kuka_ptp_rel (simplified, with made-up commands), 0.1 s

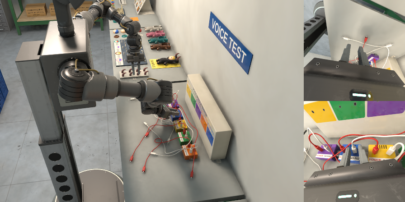R joints 72 -8 -135 82 -17 -70 -33, 570 54 60, 85 19 -49, 22 -98 0, 24. L joints 92 71 -117 114 -55 7 43, 390 390 153, -2 -34 -94, 100 4 -3, 24. Torso joints 841. Base. Camera 181 -1137 1086, 16 78 -60, 98 -20 0

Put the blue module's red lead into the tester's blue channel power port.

R: PTP_REL {A1 0.41, A2 1.50, A3 1.02, A4 3.97, A5 -0.43, A6 -2.40, A7 0.57}
L: PTP_REL {A1 0.08, A2 0.11, A3 0.03, A4 0.33, A5 -0.07, A6 -0.17, A7 0.17}
